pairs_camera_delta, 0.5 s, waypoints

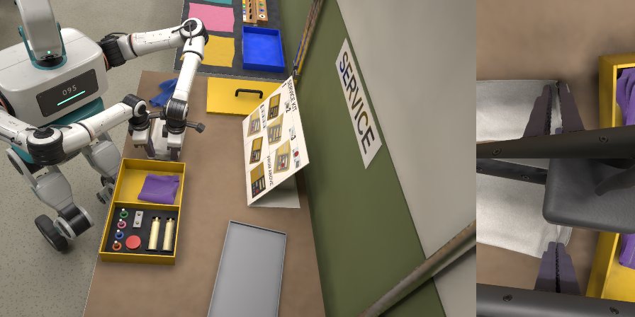R -325 -21 1409, 3 57 82, 2 82 -57, 2. L -242 -13 1424, -18 56 81, 1 82 -57, 13. Base. Camera 1131, 13 -63 -77

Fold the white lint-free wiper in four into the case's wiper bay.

R: position x=-1 y=+1 z=+2 rotation rx=-0.5 ry=+0.1 rz=+0.2 grip=-2 | L: position x=-1 y=-3 z=+8 rotation rx=+0.7 ry=-0.4 rz=+0.3 grip=-7
